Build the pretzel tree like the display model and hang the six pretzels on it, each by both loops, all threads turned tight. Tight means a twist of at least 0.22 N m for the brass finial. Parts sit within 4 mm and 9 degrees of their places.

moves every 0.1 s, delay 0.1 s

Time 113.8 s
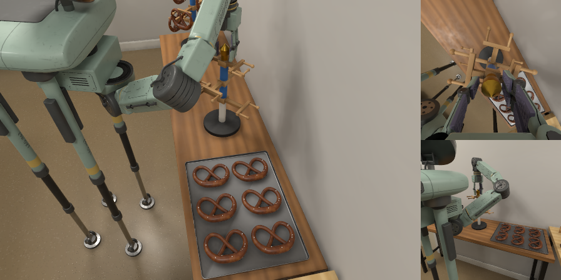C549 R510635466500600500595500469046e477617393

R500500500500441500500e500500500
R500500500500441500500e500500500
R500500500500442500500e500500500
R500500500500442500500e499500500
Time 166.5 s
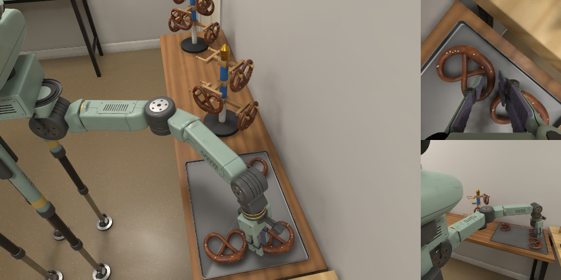C549 R533713333521596482434500425031e460658411

hold
R500500500500500500485
hold
hold
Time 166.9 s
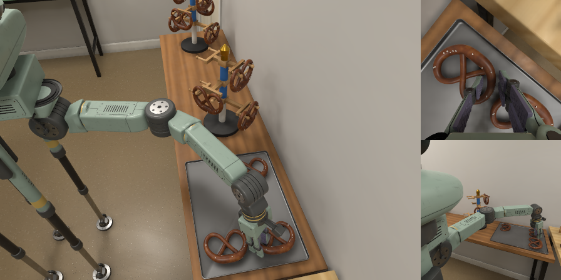C549 R534713333521596482434500425031e460658411

hold
hold
hold
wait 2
R500489500
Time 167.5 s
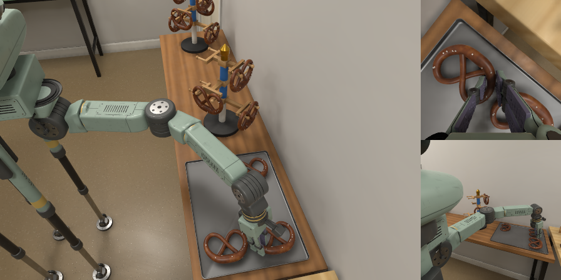C549 R534713333521596482434500425020e460659411

R500479500500499500500
R498473502498497500500
R496473506496493501500
R493471514492487503500
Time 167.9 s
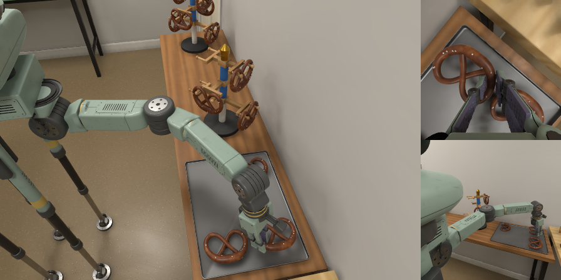C549 R533705334521596481437499423020e460654413

R488469522488481505500
R481468530485477507500
R475468535483474508500
R471469540483473510500
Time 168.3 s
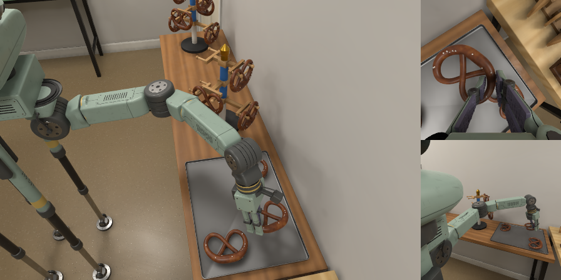C549 R528694342521594472458483411020e459651428

R469472542484474511500e480502564
R466474545484474513500
R465477545484476513500
R465479545485477513500
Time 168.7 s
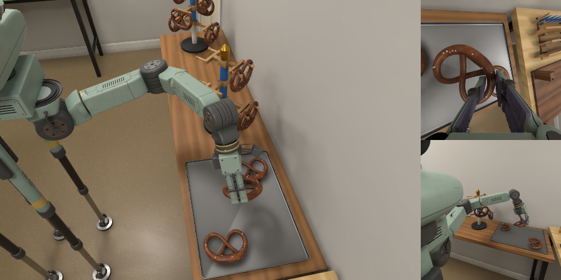C549 R514680362522587457503455411020e448651463

R466482545486477513500
R465484547486477514500
R465484549485478514500
R466485549485479514500
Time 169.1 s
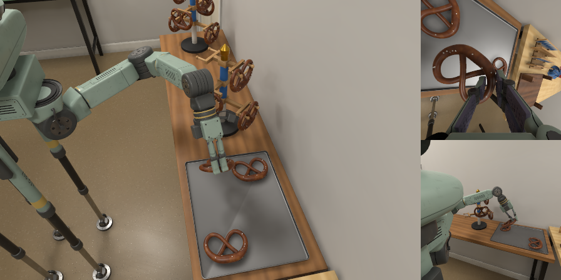C549 R501673379523582448536443426020e436653480

R467487549486479514500
R468488549486479514500e448520535
R469489550485479514500
R471490551484479515500
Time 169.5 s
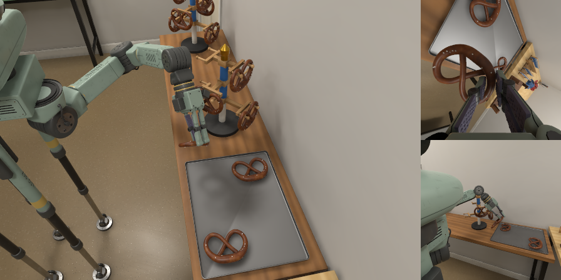C549 R487668400526575439567440456020e414659497

R472490553484479515500
R474490554484479515500
R476491555483478515500
R480492556481478515500
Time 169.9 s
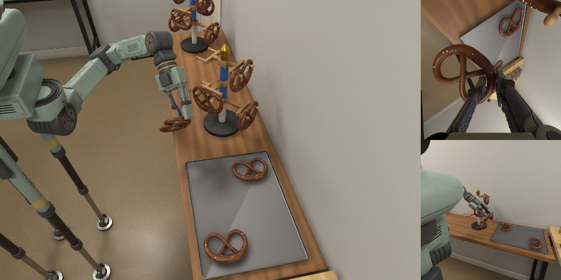C549 R475663422532565431587451493020e389668507

R483491558480478516500e450521502
R487491558479479516500e460518498
R492492559478479516500
R498493558478480516500
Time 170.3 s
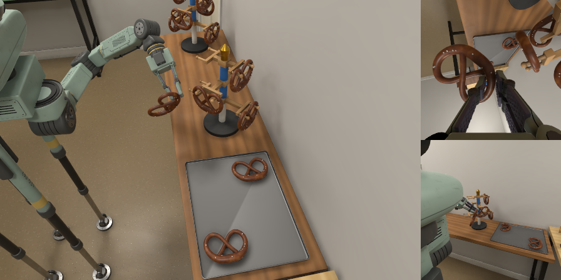C549 R467660446541553426591475533020e368676508

R505494556477480515500
R513493554476481515500
R520493553474482515500
R529492549474484514500
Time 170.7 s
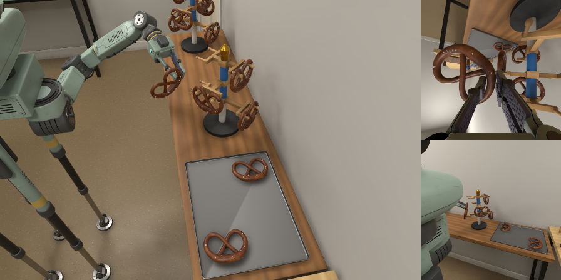C549 R469657470553538424579512560020e359678507

R537493546474485513500
R540493538477487512500e527497503
R538495530481490510500
R529495520487493506500
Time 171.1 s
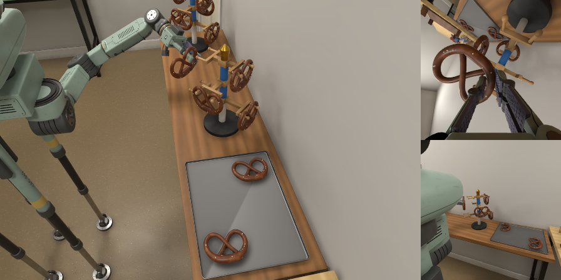C549 R483654489562522425559549564020e367677508

R519497511492496503500
R509498504496498501500
hold
R500500500500499500500
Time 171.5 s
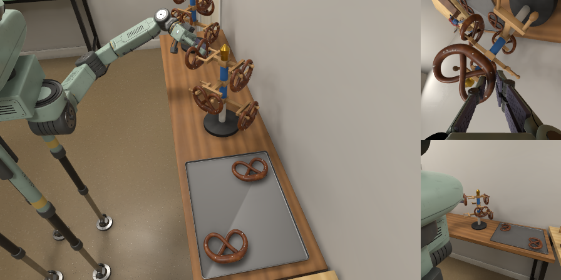C549 R492652495566516426552562559020e374676508

R500500500
hold
hold
hold
R507500495499501500500
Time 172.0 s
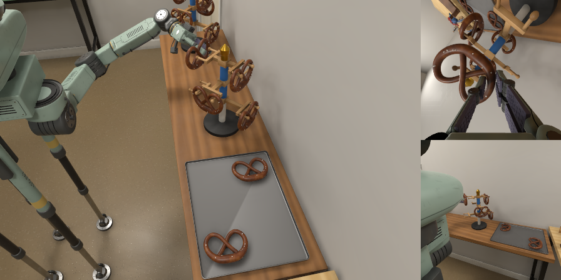C549 R492652495567516427551562560020e374676508

R513500491
R517501488
R516502488499500500500
R513503491
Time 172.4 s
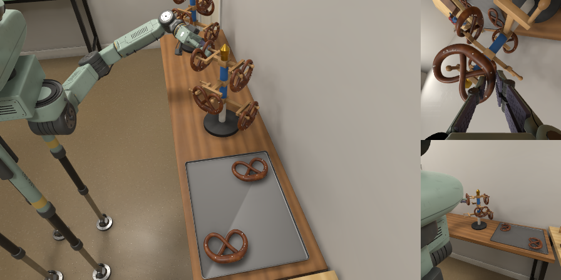C549 R498653491566515426552563559020e378676508

R510505493
R505507497
R501507499
hold
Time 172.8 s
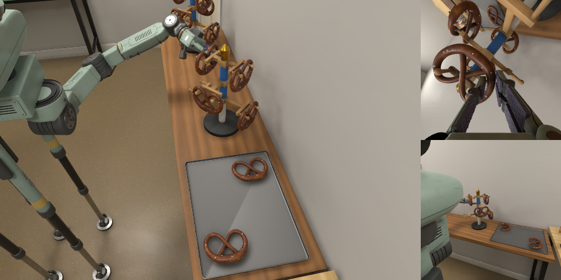C549 R501655489566514426552563558020e380677508

R500501500
hold
hold
R500500500500500500513
hold
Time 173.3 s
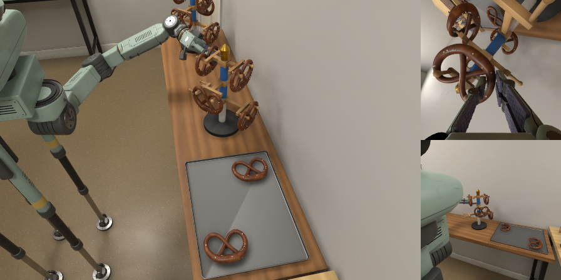C549 R501656489566515426552563558020e380677508

hold
hold
hold
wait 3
R493499507
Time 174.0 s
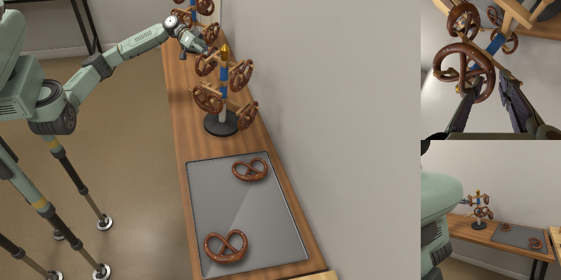C549 R501656489566515426552563558033e380677508

R486497514501500500500
R483495517503502500500
R482495514507505501500
R481494511513508501500
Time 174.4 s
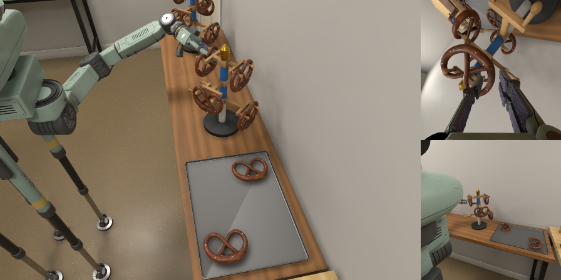C549 R495654494564517425553561559033e378674508

R479493507518512500500
R477491503523517499500
R475490499525521498500
R475488495525523496500
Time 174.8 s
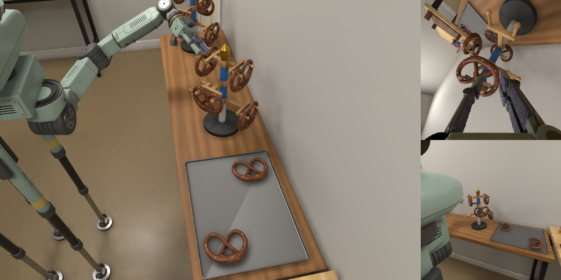C549 R487652497552535422563546563033e380665508

R477488491524524494500
R479489488523524493500
R481489485522524491500
R483489483521524489500e503477496
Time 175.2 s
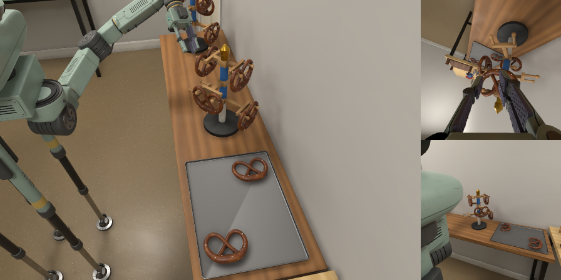C549 R476646493528561426587516546033e386650506

R486490482521524488500e494470494
R488491481520524486500e489469494
R489492480519523485500
R491492479519523484500
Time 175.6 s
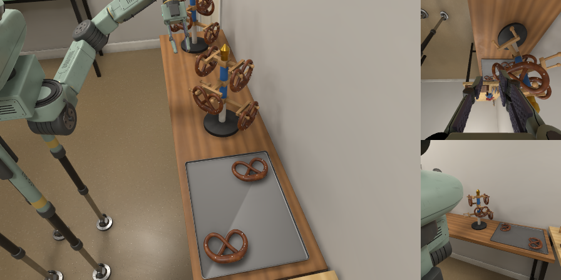C549 R471642487518576437598492518033e384640505

R494493479520522484500
R496495480520521483500
R498496480521520483500
R500497481522518483500
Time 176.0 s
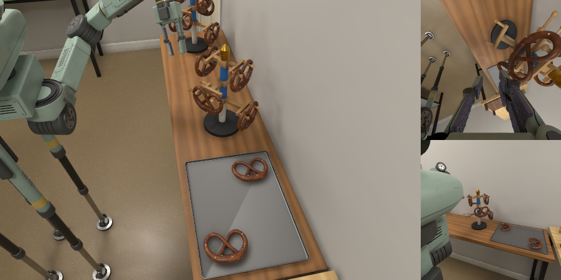C549 R468640477522588458591466476033e379636504

R502498481523517483500
R505500482525516484500
R507501483526514485500
R509503485527513487500
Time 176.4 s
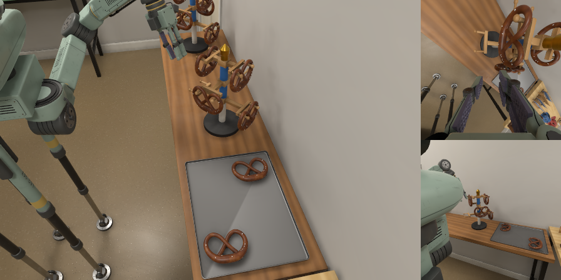C549 R469639470534592480574461445033e376634503

R511505486529511488500e503494497
R515508488531509490500e509490495
R517509490531506493500e510481491
R518511492530504496500e516478489
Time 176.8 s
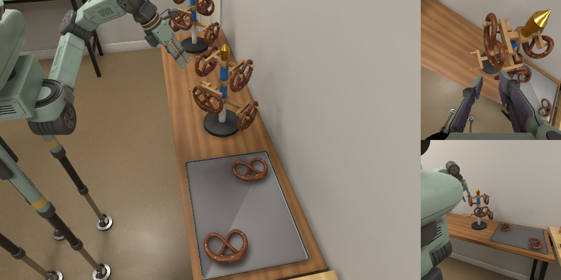C549 R473641464549586512557478421033e377630502

R517512495527501498500e525486490
R514509498519500500500e523492492
R509506499511499500500e514493494
R504502500505499500500
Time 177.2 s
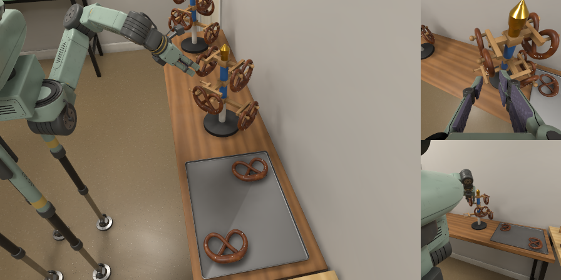C549 R481646461553574541554508416033e385624497

hold
R500501500
hold
hold
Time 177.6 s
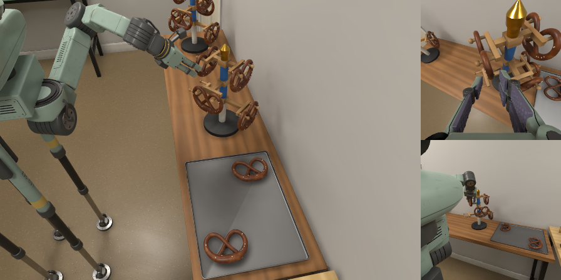C549 R482646461553572545555511417033e387622496

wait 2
R503504503
R506508505
R508511507500500499500
R509512507
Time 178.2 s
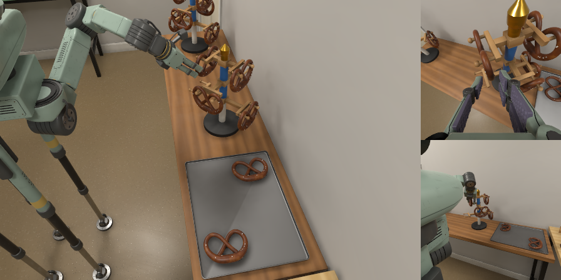C549 R483648463553572545555511417033e387624497

R508510506499500499500
R506507505
R503504503
hold
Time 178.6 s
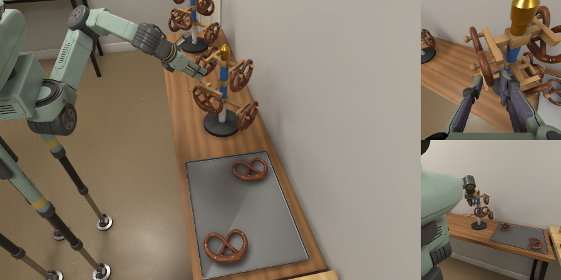C549 R486652465554572544555510417033e388626498

hold
R500500500500500500476
hold
hold
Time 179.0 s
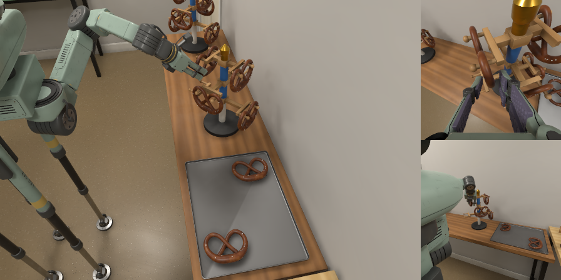C549 R486652465554572544555510417032e388626498

hold
hold
hold
hold
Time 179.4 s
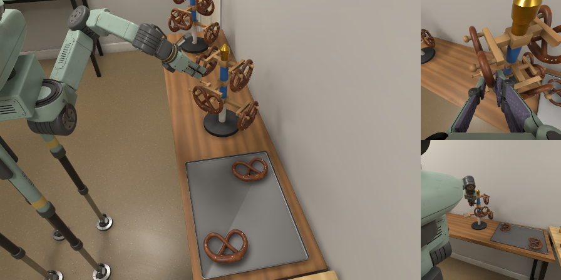C549 R486652465554572544555510417018e388626498

hold
hold
hold
R498495501
R496490503
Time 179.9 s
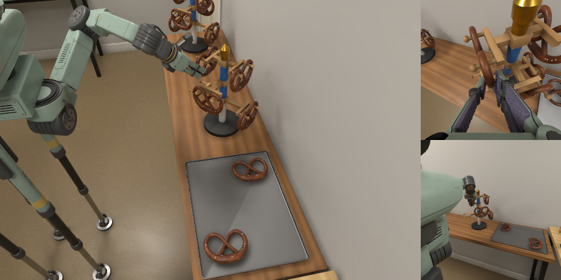C549 R486652465554572544555510417017e388626498

R490491508
R484495513
R482499516500502500500
R484501517500506502500
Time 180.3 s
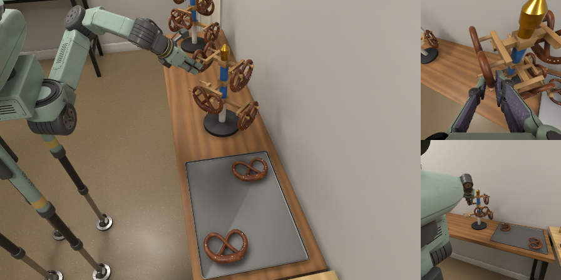C549 R481649469554572544554510417017e380628500

R491503520499511504500
R499505523499517506500
R507509530498524508500
R513513537498530508500
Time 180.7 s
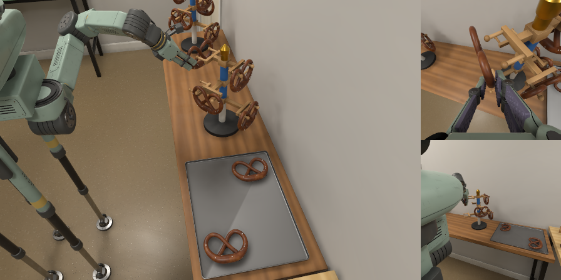C549 R478651477556575534540511409017e374635504

R519516542498532506500
R524517544498533504500
R529518544499533502500
R531518542499534500500
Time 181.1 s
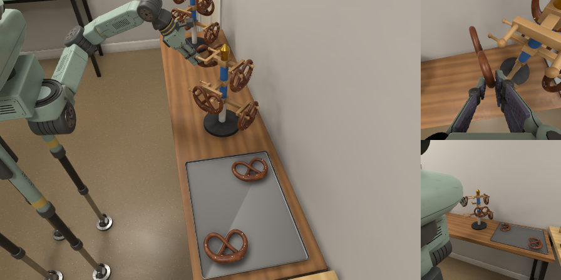C549 R486657493557582505495509401017e374651508

R532517538499533498500
R533517534499532496500
R531515526498530494500
R529512520498529494500
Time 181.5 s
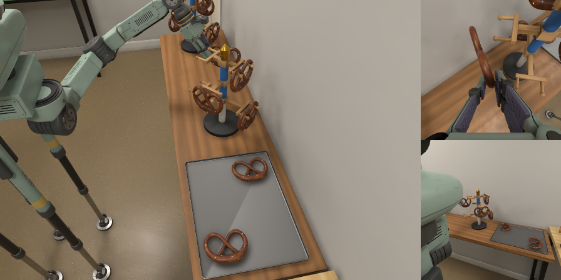C549 R501665511553580471445506417017e395659505

R525509513498525493500
R520506506499520493500
R516504497499515494500
R515501488500509496500
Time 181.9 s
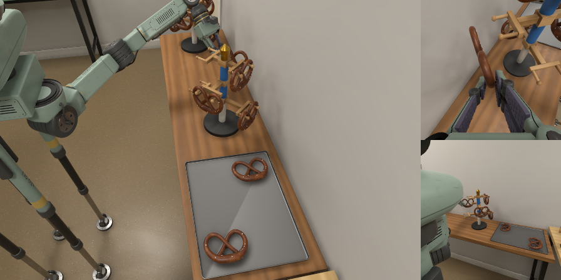C549 R510669516547574452422509438017e411656499

R516500479500505498500
R518499471
R516499472
R512499479
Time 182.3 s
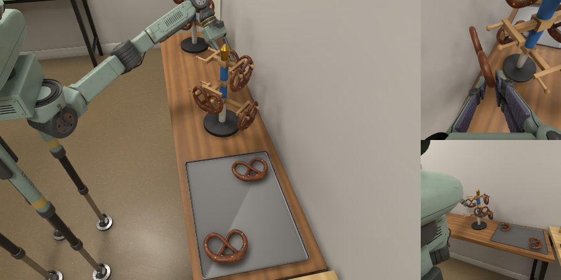C549 R518670506545572447417512446017e418657495

R506500489
R502500496
hold
hold
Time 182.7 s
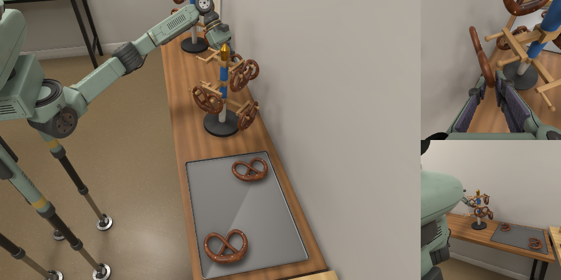C549 R520670502545572447417512445017e418658495

hold
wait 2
R495500494
R490500487501501500500
R488500484
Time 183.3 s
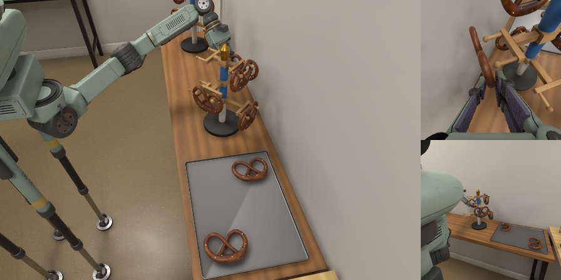C549 R518670500545572448417512446017e415660497

R488501485
R490503488
R493505491
R497506495
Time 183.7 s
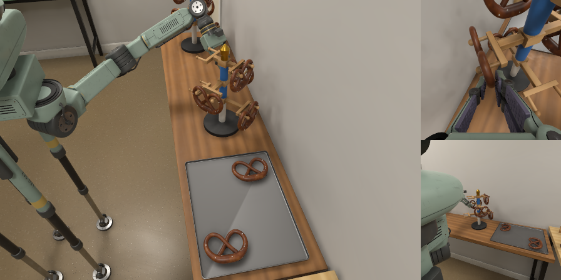C549 R514670495545573448417512446017e410664500

R499507498
hold
hold
hold
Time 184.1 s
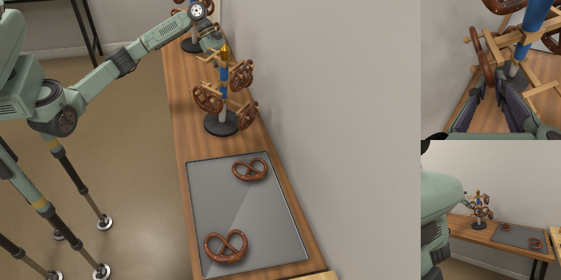C549 R514673494544572447417512446017e408666501

R500500500500500500513
hold
hold
hold
hold
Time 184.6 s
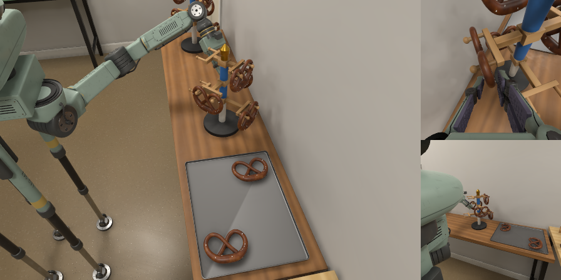C549 R514673494544572447417512446031e408666501

hold
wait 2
R495493505
R490486510
R485484510501501499500
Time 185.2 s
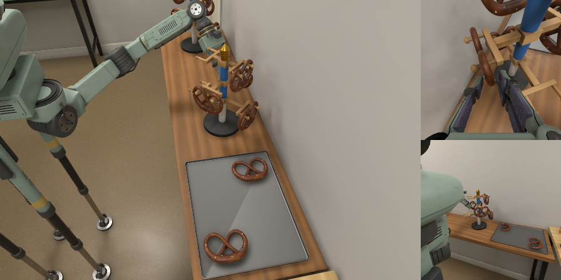C549 R512670496545572447417512446031e407664501

R481487504502503499540
R471490496504507497540
R462493488506510495540
R454494481507513493540e467519510
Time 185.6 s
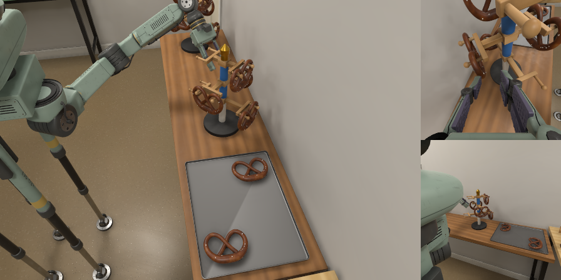C549 R500665495543573448413519454046e398665505

R449494474509517492540
R450495468509519491540
R452497463510520491540
R456498457510521491539
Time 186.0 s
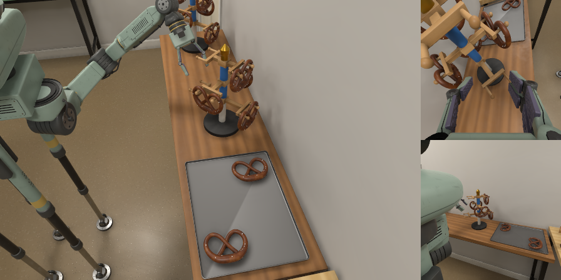C549 R482663484541575448409534477077e387672507

R463500452510522491500
R471502445511523491500
R479504444511522492500
R487505441510521493500
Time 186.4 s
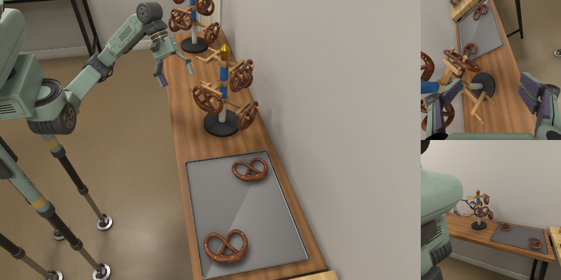C549 R467664464536578449413547511111e381678507

R495508439510520493500
R502510438510519494500
R506511439510519495500
R511511441509517496500
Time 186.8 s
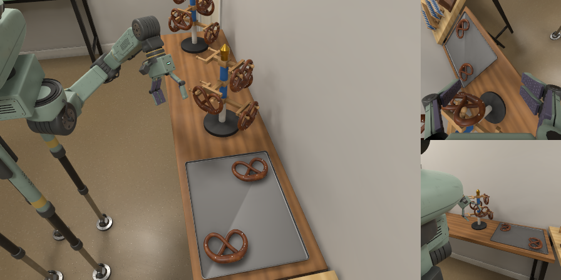C549 R465667438529583452425551542111e389677506

R514513443509515496500
R516514444509515497500
R518515444509514498500
R521515444509513498500
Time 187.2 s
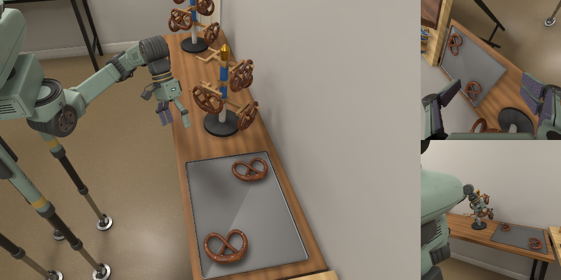C549 R472674411522589460442545567111e414668498

R522516446509512498500
R523517448509512499500
R524517448508511500500
R525518449508510501500
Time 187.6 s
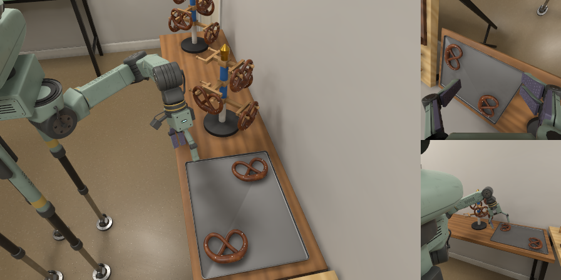C549 R480680391517593467454537581111e430662486

R526520448509510501500
R526520449509510501500
R526521448509510501500
R526522449509509501500
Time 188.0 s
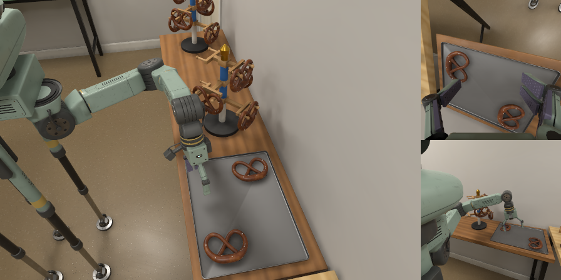C549 R491688369510597478466524591111e448656465

R526523451509508502500
R526524450509508502500
R525525452508507502500
R522524455508507503500
